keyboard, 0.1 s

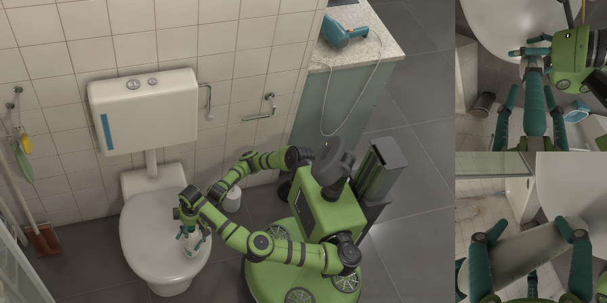R -45 1726 818, -50 50 -70, -15 75 64, 88. L -25 1614 824, 2 100 -1, 41 0 91, 59. Camera 1846, 6 80 59, 100 -7 0

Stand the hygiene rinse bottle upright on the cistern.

R> x21 L> r8 z16
